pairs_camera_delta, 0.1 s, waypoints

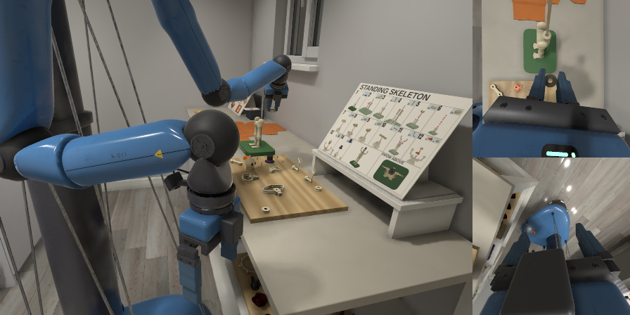R -39 183 442, -3 94 35, -49 29 -82, 94. L 164 -227 1240, -6 60 80, 100 -2 9, 24. Base. Camera 466, 2 -94 -35

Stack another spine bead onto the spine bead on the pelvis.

R: position x=+0 y=+0 z=+0 rotation rx=-0.1 ry=-0.6 rz=-0.5 | L: position x=-15 y=-54 z=+35 rotation rx=-0.2 ry=-2.7 rz=-1.0 grip=-24 | base forward=+0 left=+0 turn_left=+0.0
